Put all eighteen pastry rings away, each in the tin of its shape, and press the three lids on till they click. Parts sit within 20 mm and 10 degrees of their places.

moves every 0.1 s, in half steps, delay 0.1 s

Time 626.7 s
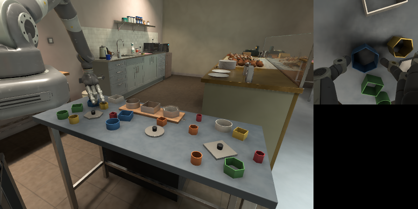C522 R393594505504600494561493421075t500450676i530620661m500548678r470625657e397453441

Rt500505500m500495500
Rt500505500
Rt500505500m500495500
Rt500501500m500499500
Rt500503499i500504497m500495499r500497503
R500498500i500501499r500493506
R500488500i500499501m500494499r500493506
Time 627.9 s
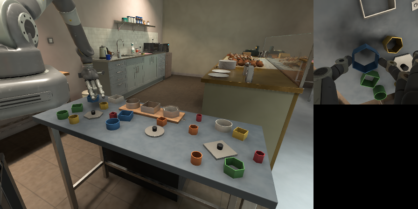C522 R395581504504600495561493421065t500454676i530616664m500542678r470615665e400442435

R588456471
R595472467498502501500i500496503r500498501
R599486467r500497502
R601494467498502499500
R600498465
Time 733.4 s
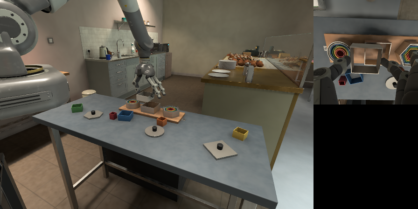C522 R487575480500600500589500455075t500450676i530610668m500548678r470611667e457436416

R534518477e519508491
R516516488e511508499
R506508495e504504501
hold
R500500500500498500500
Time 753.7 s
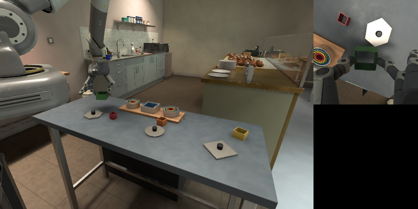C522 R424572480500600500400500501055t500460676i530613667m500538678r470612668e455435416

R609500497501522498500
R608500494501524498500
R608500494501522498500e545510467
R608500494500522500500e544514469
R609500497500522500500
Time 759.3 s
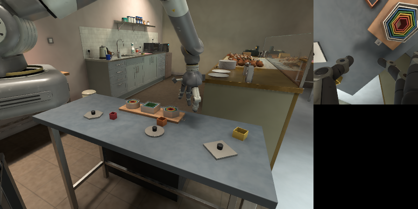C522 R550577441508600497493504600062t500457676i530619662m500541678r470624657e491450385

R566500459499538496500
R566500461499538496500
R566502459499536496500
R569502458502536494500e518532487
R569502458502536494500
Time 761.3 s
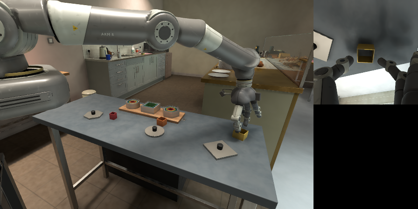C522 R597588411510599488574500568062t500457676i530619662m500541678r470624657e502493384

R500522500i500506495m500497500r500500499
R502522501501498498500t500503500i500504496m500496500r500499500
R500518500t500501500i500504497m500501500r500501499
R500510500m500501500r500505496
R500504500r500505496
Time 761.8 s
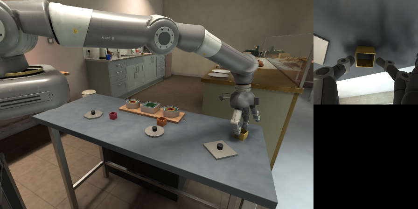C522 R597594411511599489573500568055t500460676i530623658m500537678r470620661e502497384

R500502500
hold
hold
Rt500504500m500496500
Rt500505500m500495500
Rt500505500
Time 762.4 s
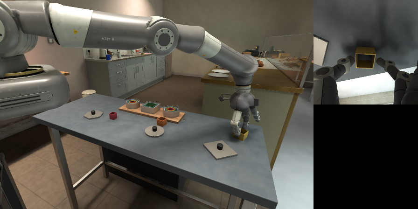C522 R597594411511599489573500568053t500461676i530624657m500537678r470623658e502497384

Rt500505500m500495500
Rt500501500m500498500
Rt500502499i500496504m500495499r500499501
R500498500i500493506r500497503
R500486500t500504499i500493506m500495499r500495504
R500470500
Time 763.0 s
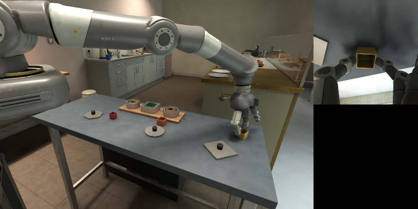C522 R597594411511599489573500568046t500464676i530620661m500533678r470621660e502496384

R495446503500504500500i500495504r500497503
R485426510500508500500r500496503
R460422524499516502500t500503500i500496503
R434434539499522502500i500498501r500499501
R420456552500524500500e473404515
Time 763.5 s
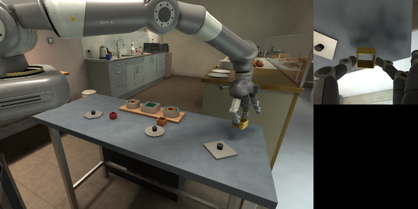C522 R592577415510599488579500562045t500465676i530614666m500533678r470612668e499473385

R413474556499526502500i500498501
R411488555499528502500
R410494559499530502500
R408498558499530502500
R410498557500530500500
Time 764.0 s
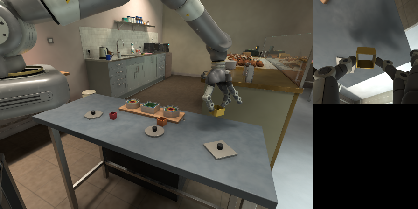C522 R567572431507599486592499539045t500465676i530612667m500533678r470616664e490455393

R410500557500530500500
R408500557499530502500
R408500557501532502500
R410498557501532502500e469480528
R410500557499530502500e468484530
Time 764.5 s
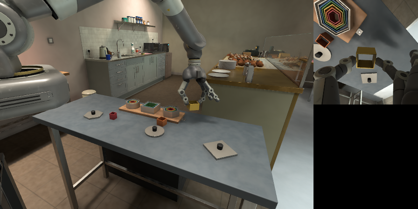C522 R542572446502599485600499510045t500465676i530612667m500533678r470616664e479447403

R410500559500530500500e467486534
R410500557500530500500
R411500555499530502500
R410500557499528502500
R410502557500526500500
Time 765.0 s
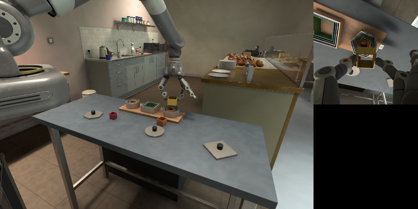C522 R517572462497599484598500481045t500465676i530612667m500533678r470616664e469444412

R411504555500526500500
R416508552501524502500
R431516544501520502500
R447524532500514500500
R467524520500508500500
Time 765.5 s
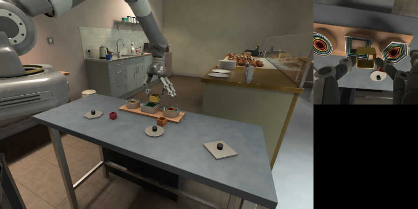C522 R495575476494599486591500459045t500465676i530612667m500533678r470616664e460445421

R485518510502506501500
R498510501
hold
hold
hold
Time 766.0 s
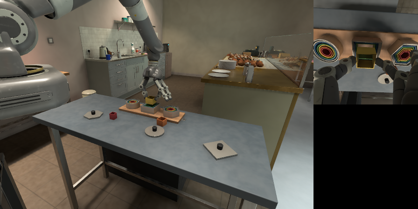C522 R492578478493599486590500456045t500465676i530612667m500533678r470616664e460446422

R499508502
R498518501
R498524501498500499500
R500524500
R500518500
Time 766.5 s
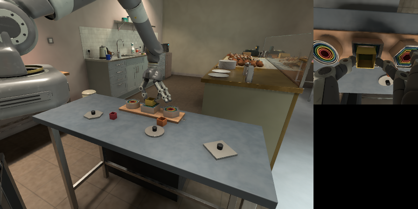C522 R491582479493599485590499456045t500465676i530612667m500533678r470616664e460449424

R500512500
hold
hold
hold
hold
Rt500502500m500498500
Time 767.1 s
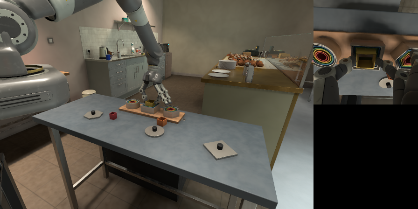C522 R491585478494599486590499456046t500464676i530612667m500534678r470616664e460450424

Rt500499500m500499500
Rt500498500m500501500
Rt500497500m500503500
hold
Rt500498500i500501499
Ri500507495r500504496
Ri500510493r500506495
Ri500510493r500505496
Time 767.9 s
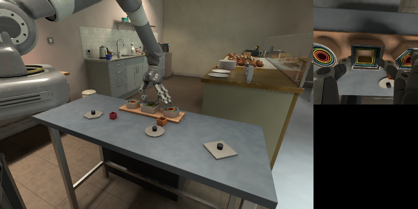C522 R491585479494599486590499456052t500461676i530615665m500536678r470617664e460450424

Ri500506495r500505496
Ri500503497r500505495
Ri500503497
Ri500504496r500504497
R501494498r500503497
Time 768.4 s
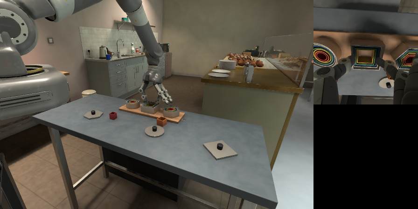C522 R491585479494599486590499456052t500461676i530621660m500536678r470620661e460450424

R504484495i500505496r500505496
R512478474i500503497r500502498
R524484440504504499500i500503497e518462459
R535492415507510496500e525452443
R539498401510514495500e524450438
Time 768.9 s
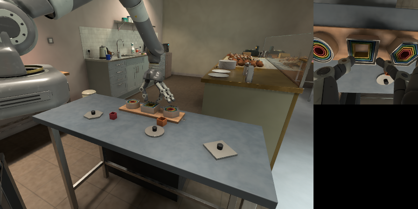C522 R495581470494599488589499454052t500461676i530624657m500536678r470624657e463442416

R541502397510514495500
R541506397510514495500
R535516410509512496500
R529526429507510496500
R520530454505508497500
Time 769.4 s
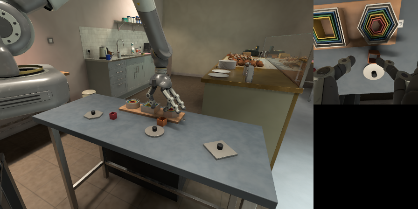C522 R506583444498600498583500443052t500461676i530625657m500537678r470625657e469434402

R509528478502504499500
R502518492501502498500
hold
hold
hold
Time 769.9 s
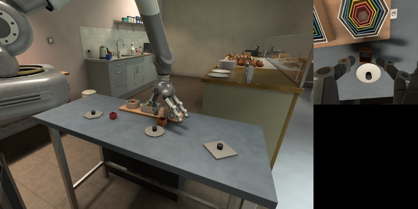C522 R508588439500600500581500441052t500461676i530625657m500537678r470625657e471436401

hold
R500508500t500502499i500499501m500497499
R500518500t500504499i500494505m500495499r500495504
R500524500t500502500i500500501m500498500r500500501
R502522501t500503500i500496503m500496500r500496503
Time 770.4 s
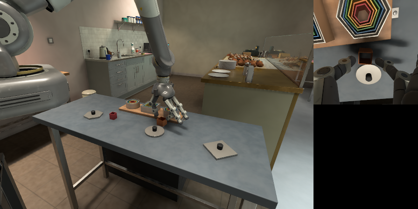C522 R508592439500600500581500441046t500464675i530622659m500533678r470622659e472438402

R500516500t500501500i500503498m500499500r500502498
R500510500i500503498m500501500r500503498
R500504500
Rm500501500
hold
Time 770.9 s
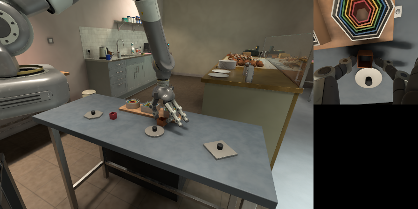C522 R508594439500600500581500441046t500464676i530624658m500533678r470625657e473440403

R500500500
Rt500503500m500496500
Rt500504500
Rt500504500m500496500
Rt500504500m500496500
Rt500504500m500496500
Rt500504500m500496500
Rt500501500i500499500m500497499r500499501
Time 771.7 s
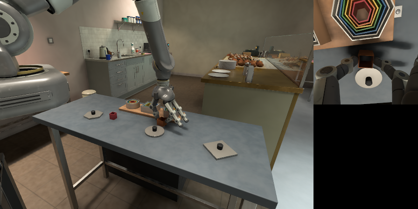C522 R508594439500600500581500441036t500469676i530624658m500529678r470625657e473440403

Rt500501500i500497503m500496499r500496504
R500498500t500503499i500496504m500495498r500494505
R500488500i500497502m500495499r500494505
R500474500i500497502r500495504
R496448505r500495504
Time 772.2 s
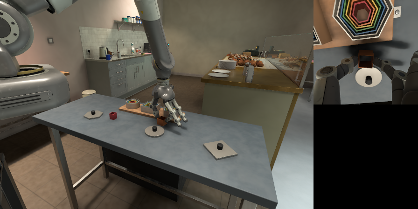C522 R508591439500600500581500441036t500469676i530615665m500528678r470619662e472438402

R494430515500498500500
R481430542500492500500i500504497r500496503
R470446568500490500500
R464468587500488500500e473498528
R460486595500488500500e481514536
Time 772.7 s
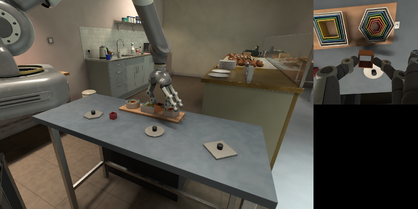C522 R502576453500600500585500447036t500469676i530615666m500528678r470614666e463430404

R460496595500488500500
R461502591500488500500
R467506576500490500500r500498501
R474510559500494500500
R485510537502496501500
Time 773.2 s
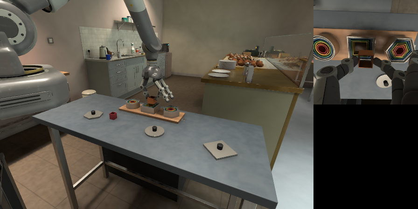C522 R492577475500600499589500455036t500469676i530615665m500528678r470612667e459437415

R491512518r500499501
R498508506
hold
hold
hold
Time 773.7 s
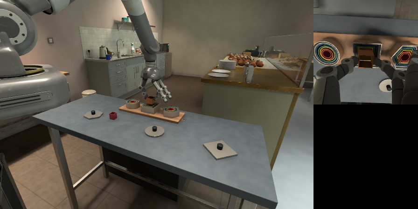C522 R491578478500600500590500456036t500469676i530615665m500528678r470611668e459439417

R498508501
R496518501498498499500
R498524501
R500524500
R500520500
R500512500
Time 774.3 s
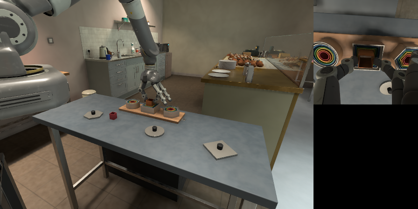C522 R491584478500600499590500457036t500469676i530615665m500528678r470611668e459442419

hold
hold
hold
R500500500t500501500i500501499m500498500
Rt500499500i500501500m500499500
Rt500498500m500501500
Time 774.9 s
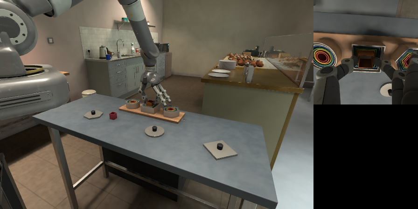C522 R491585478500600499590500457036t500469676i530614666m500529678r470611668e459443419

Rt500497500i500501499m500503500
Ri500500501
Rt500499500r500501499
Ri500504497r500507495
Ri500506495r500510492
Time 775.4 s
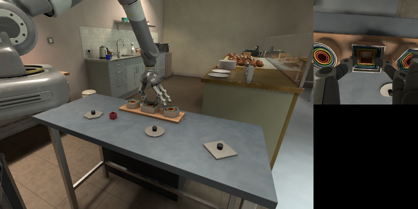C522 R491585478500600499590500456042t500467676i530613667m500531678r470611668e459443419

Ri500505496r500510492
Ri500505496r500507494
Ri500505496r500505496
Rt500499500
Ri500505495
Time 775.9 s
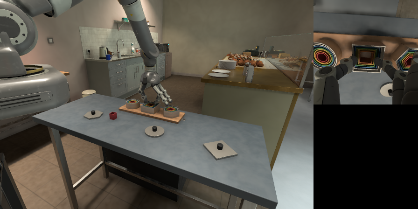C522 R491585478500600499590500456042t500467676i530620661m500532678r470624658e459443419

R500494500
R498484499i500504496
R484478491
R458478481r500500499
R434486470
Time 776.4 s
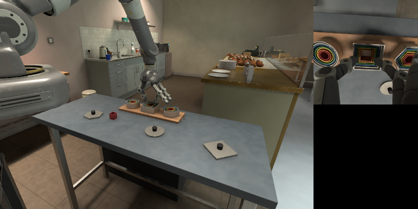C522 R488582477500600500590500456043t500466676i530621660m500532678r470624657e456438418

R417492463500498500500r500501499
R409498461i500505496r500505496
R409500461500498500500r500505496e463468491
R410502459
R410504459499498502500i500501499
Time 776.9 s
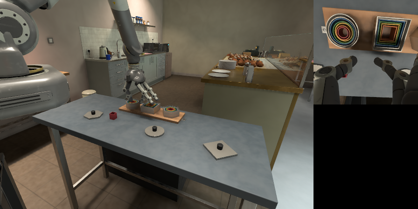C522 R465580467501600500591499458043t500466676i530625657m500532678r470625657e445428415

R412508460
R415514463498498501500
R428520468
R445528475500498500500
R465528484
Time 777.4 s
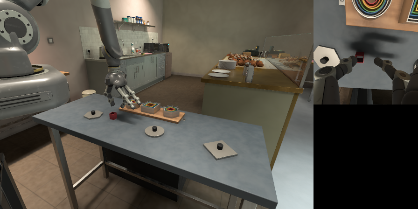C522 R443584457500600500591500459043t500466676i530625656m500532678r470624658e434425418

R484522491
R496514499
hold
hold
hold
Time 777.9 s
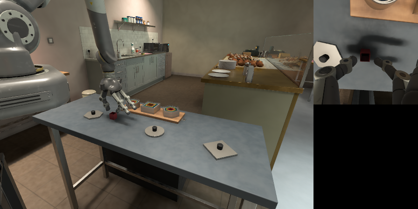C522 R439588455500600500591500459043t500466676i530625656m500532678r470624658e433427420

R500508500t500503500m500497500r500501499
R498516499i500497502m500495499r500499500
R498522499t500503500i500499500m500497500r500501499
R500522500t500503500i500499501m500496499r500501499
R502518501t500501500i500502499m500501500r500505496
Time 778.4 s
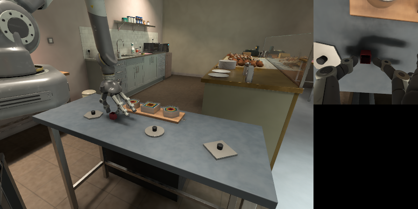C522 R439593455500600500591500460036t500469676i530624657m500528678r470621660e433430423

R502510501m500501500
R501504498
Rr500501499
hold
R500500500
Rt500504500m500496500
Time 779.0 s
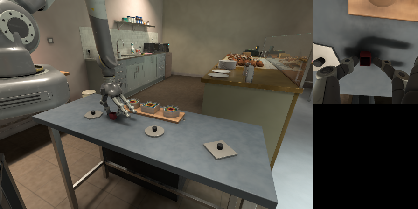C522 R439594455500600500591500460036t500469676i530624658m500528678r470625657e433431424

Rt500505500
Rm500495500
Rt500505500m500495500
Rt500505500m500495500
Rt500502499i500499500m500497499r500498501
R500498500i500497503m500496498r500495504
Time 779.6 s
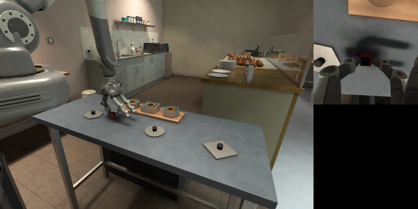C522 R439594456500600500591500460026t500475676i530623658m500524678r470624658e433431424

R500488500i500496504r500493506
R502472501t500504499i500497502m500495499r500494505
R508446502i500497502r500493506
R521428508
R548432520i500502498r500496503e529466450
